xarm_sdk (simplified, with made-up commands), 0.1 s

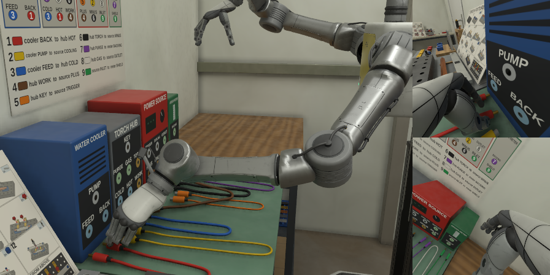R 637 -32 451, 0 0 -100, 100 0 0, 104, tips 9 -10 133, 25 112 135, 7 113 135, -11 113 131. L 727 640 35, 48 -11 -87, -16 -99 3, 10, tips 16 -32 134, 16 -70 135, 7 -47 81, -11 -43 72. Base. Camera 339 1410 507, 21 -94 -27, -97 -22 0
right.set_servo_cartesian([636.7, -31.9, 450.7, -179.8, 0.1, 90.0])
right.set_gripper_position(850)
right.move_thumb(8.8, -10.0, 133.1)
right.move_index(24.9, 112.2, 134.9)
right.move_middle(6.5, 112.7, 135.3)
right.move_ring(-11.4, 113.1, 131.4)
left.set_servo_cartesian([726.9, 640.4, 35.1, 178.0, -29.3, -8.5])
left.set_gripper_position(83)
left.move_thumb(15.6, -32.4, 134.4)
left.move_index(16.4, -70.5, 135.5)
left.move_middle(7.2, -47.0, 80.6)
left.move_ring(-10.7, -43.4, 71.6)
base.move(0.0, 0.0, 0.0)

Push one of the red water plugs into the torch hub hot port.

right.set_servo_cartesian([635.1, -31.5, 451.7, -179.8, 0.2, 90.0])
left.set_servo_cartesian([730.9, 642.7, 19.5, 178.4, -29.4, -8.7])
left.set_gripper_position(84)
left.move_thumb(15.4, -32.0, 134.4)
left.move_index(16.2, -70.8, 135.5)
left.move_middle(7.1, -46.9, 80.6)
base.move(0.0, -0.1, 0.0)
